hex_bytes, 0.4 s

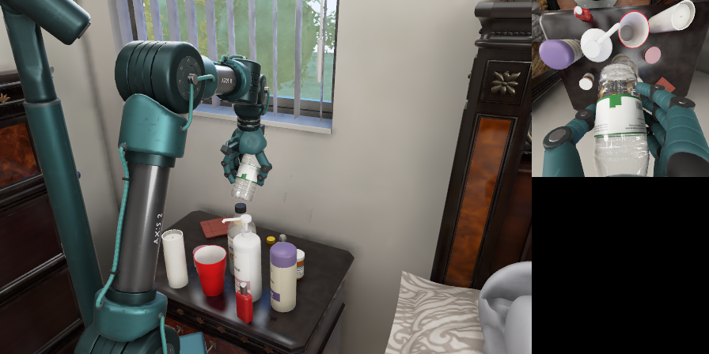R -55 428 972, -5 99 12, -85 -10 52, 56, tips 0 -40 144, 35 29 147, 12 36 147, -12 33 147, -35 22 145. Camera 1508, -1 41 91, 100 2 0

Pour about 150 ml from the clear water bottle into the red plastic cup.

AA1AB48FD9D19A4A9DAC3800800800800800800800800800800800800800800800
